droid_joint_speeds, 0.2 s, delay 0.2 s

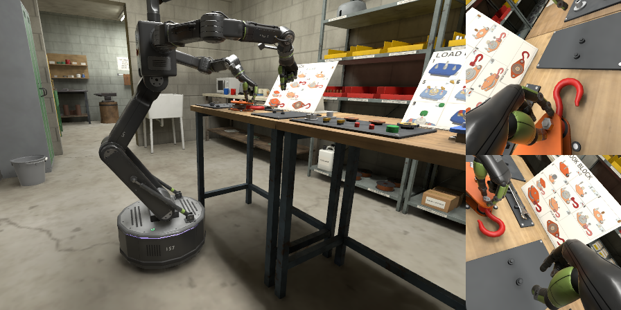R joints 87 71 -88 72 116 -62 -49, 523 -448 992, 0 0 -100, 73 68 0, 14, tips 15 26 124, 15 68 125, 6 44 74, -10 40 66, -21 39 60. L joints 74 -5 -86 78 44 -70 55, 482 -188 922, -1 1 -100, -85 53 1, 4, tips 1 -34 125, 30 -60 125, 7 -44 75, -10 -41 66, -21 -40 60. Torso joints 444. Base. Camera -161 -1466 996, 38 89 -26, 92 -39 1

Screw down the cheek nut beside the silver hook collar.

[0.00, 0.00, 0.00, -0.01, 0.00, 0.00, 0.00, 0.85, 0.000, 0.000, 0.000, 0.000, 0.000, 0.000, 0.000, 0.000, 0.000, 0.000, 0.000, 0.000, 0.000, 0.000, 0.000, 0.00, 0.00, 0.00, 0.00, 0.00, 0.00, 0.00, 0.87, -0.031, -0.022, -0.001, 0.026, 0.016, -0.003, 0.000, 0.000, 0.000, 0.000, 0.000, 0.000, 0.000, 0.000, 0.000, 0.000, 0.000, 0.000, 0.00]
